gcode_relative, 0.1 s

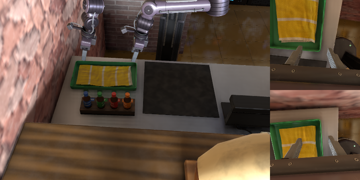R 533 -341 99, 7 -21 -97, -96 -30 0, 67. L 459 -100 98, 7 -22 -97, -95 -30 0, 64. Base. Camera 1443 202 991, -64 -19 -75, -31 95 3

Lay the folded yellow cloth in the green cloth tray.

T1 G91 G1 X-2.9 Y8.7 Z16.8 A1.1 B0.3 C0.0 S89.6
T2 G91 G1 X-2.3 Y9.2 Z16.6 A0.9 B0.2 C0.0 S89.7
